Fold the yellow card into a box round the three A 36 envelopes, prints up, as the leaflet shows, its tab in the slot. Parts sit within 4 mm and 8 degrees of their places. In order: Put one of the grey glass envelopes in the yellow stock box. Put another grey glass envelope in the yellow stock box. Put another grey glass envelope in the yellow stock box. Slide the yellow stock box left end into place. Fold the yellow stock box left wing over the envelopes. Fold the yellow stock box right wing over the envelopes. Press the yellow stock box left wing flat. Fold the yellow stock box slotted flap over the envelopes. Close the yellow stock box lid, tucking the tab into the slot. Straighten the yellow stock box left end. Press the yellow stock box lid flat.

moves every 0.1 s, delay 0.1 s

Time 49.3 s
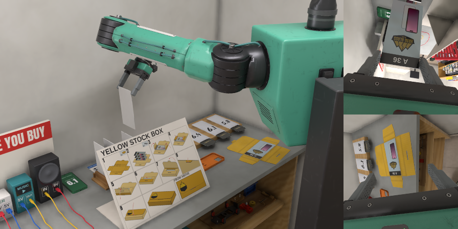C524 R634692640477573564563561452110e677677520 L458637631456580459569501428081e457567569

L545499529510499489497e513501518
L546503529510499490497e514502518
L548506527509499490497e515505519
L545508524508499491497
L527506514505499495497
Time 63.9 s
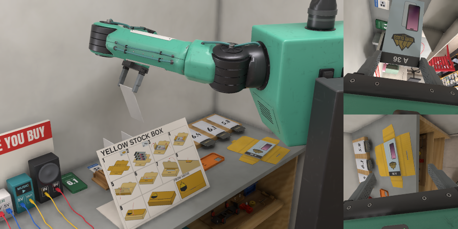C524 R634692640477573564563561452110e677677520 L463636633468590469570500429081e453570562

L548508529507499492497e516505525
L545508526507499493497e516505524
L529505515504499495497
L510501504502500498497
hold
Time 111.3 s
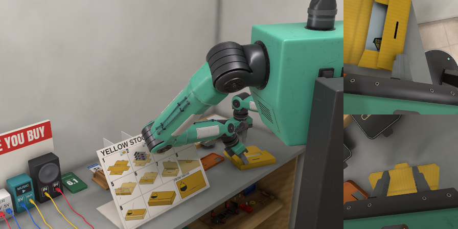C524 R578725681498600505594500535047e640650610 L582723632552584515534496406000e489654559

hold
hold
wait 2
R502500499
hold
hold
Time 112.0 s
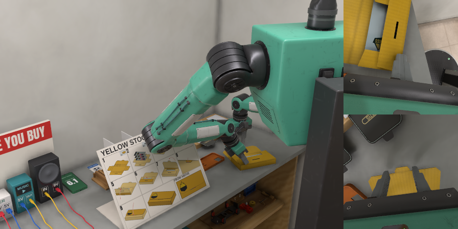C524 R578725682498600506594500535047e641651610 L582723632552584515534496406000e489654559

hold
R501507500500501500500
R501514501
R500513501
R501508500500500500495
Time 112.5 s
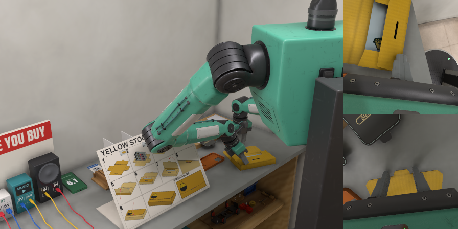C524 R578730682498600506594500534047e638649610 L582723632552584515534496406000e489654559

R501503500
R501500499501500500495
hold
R501500499500500500495
hold
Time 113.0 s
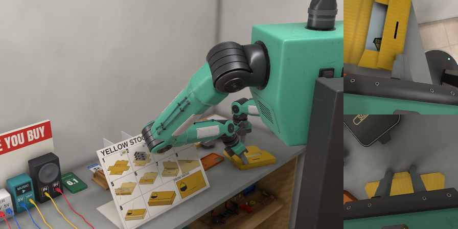C524 R578730682498600506594500534035e637649610 L582723632552584516534496406000e489654559

R501500499500500500495
hold
R501500499502500500500
R501499500509500503500
R502498500518500505500
R503498499524500507500
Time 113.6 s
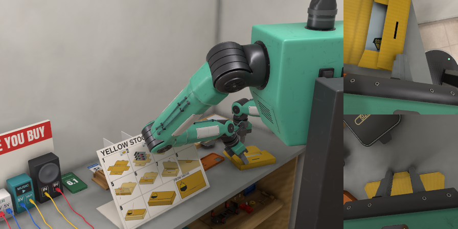C524 R578730682494599516594500534035e645656605 L582723632553584516534496406000e489654559

R502498499526500508500
R501498499526500508500
R501498498525500508500 L500503498
R501498498522500507500e515517473
R500498497518499505511
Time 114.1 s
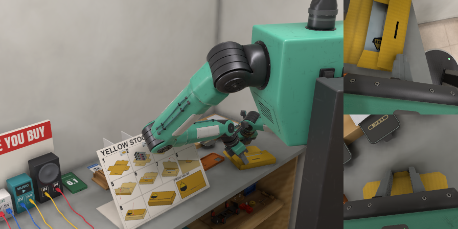C524 R579729682479578559594500533035e661668590 L582723632552584516534496406000e489654559

R500498497510499503500
hold
hold
R501499500499502500500
R502497499496508499500
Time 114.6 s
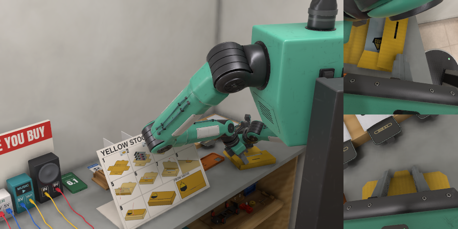C524 R578728682476570568594500533046e662670587 L582723632552584516534496406000e489654559

R503495499493515498500
R504493498489522498500
R504491498487527498500
R503491497486529499500
R503493497485529501500
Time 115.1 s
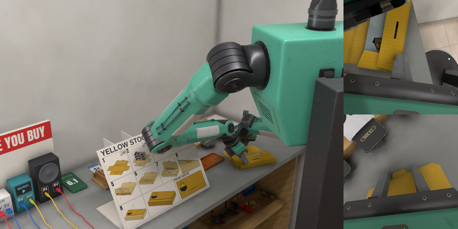C524 R580725681502582558600500497046e647667589 L582723632552584516534496406000e489655559

R503494497485529503500
R502495497486529504500
R501496496487529506500
R500498496487529507500
R500500497488529509500
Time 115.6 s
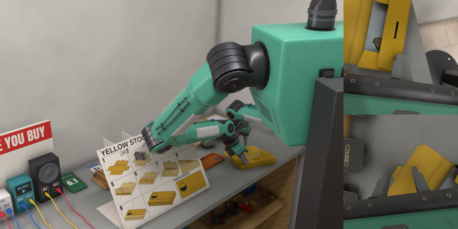C524 R581724680519595526583498445046e630658596 L582723632552584516534496406000e489655559

R498501497490529510500
R498503497491529511500
R498505497492528511500
R498505498494522510500
R498504498497516508500
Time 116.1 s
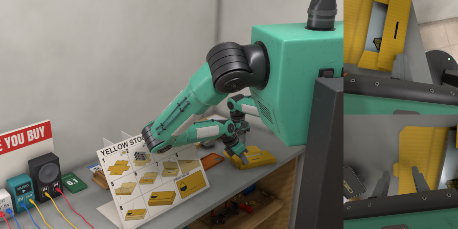C524 R580726679507600499543496410046e625651602 L582723632552584516534496406000e489655559

R500502499499509504500
hold
hold
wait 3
R502498499
hold
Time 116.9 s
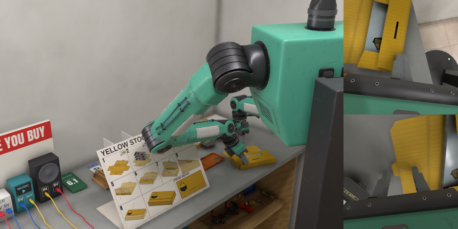C524 R579727679501600497533496406046e625651602 L582723632552584516534496406000e489655559

hold
hold
R502505499 L500503499
R503509498 L500503500
R503508497
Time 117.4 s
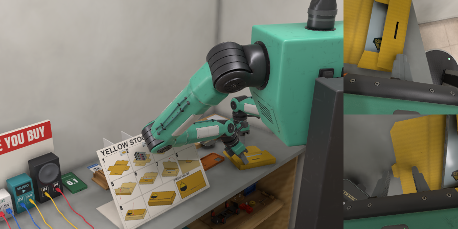C524 R580729679501600497533496406046e625651602 L582723632552584516534496406000e489654559

R502504498
R501500497
R502498496
R502497495
R502496495
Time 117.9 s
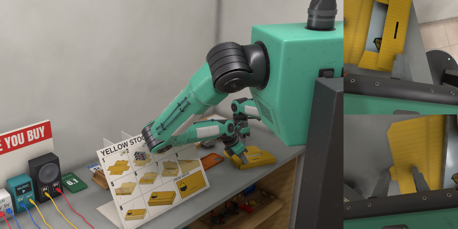C524 R580730678501600497533497406047e626653601 L582723632552584515534496406000e489654559

R502495494
R503495492
R503497490
R504499490
R503502492
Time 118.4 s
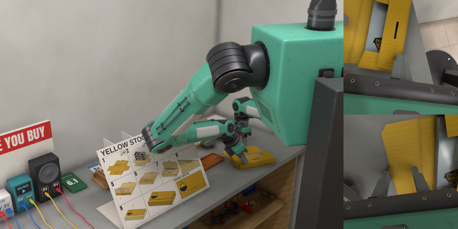C524 R582728674501600497533497406046e628657596 L582723632552584515534496406000e489654559

R503504494e497501496
R502505496501501501500e498502495
R501504497503501501500
R500499501501500500500
R499494505498500499500
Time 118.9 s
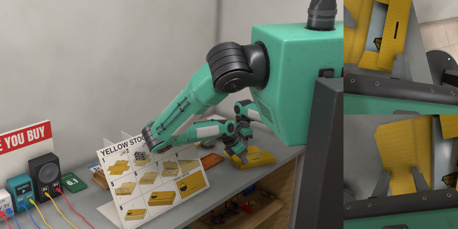C524 R582730673501600499533499406046e628659594 L582723632552584516534496406000e489654559

R498493509497500500500
R497496512499500500482
R497499513
R497500511
R499500507
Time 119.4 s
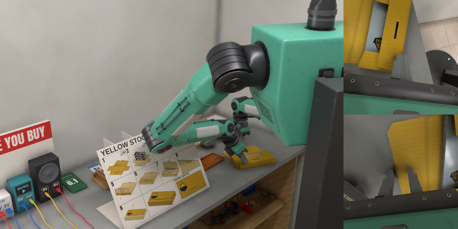C524 R580729679501600497533497406028e625651602 L582723632552584515534496406000e489654559

hold
hold
hold
hold
hold
R501500499502500501496
